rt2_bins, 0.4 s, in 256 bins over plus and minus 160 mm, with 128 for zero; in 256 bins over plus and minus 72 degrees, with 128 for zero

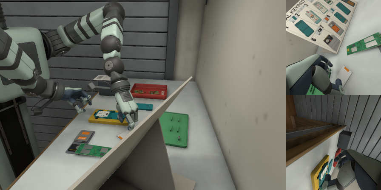R 334 85 43, 74 21 -64, -28 96 -1, 28, tips 13 11 90, 13 67 92, 5 37 62, -8 34 55. L 517 45 37, 0 0 -100, -84 55 0, 26, tips 13 -12 91, 13 -66 91, 5 -37 63, -8 -34 55. Base. Camera 773 -390 376, -37 83 -41, 91 41 1

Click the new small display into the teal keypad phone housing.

0 128 128 128 128 128 128 165 128 128 128 128 128 128 128 128 128 128 128 128 128 128 112 128 128 140 171 128 128 128 128 128 128 128 128 128 128 128 128 128 128 128
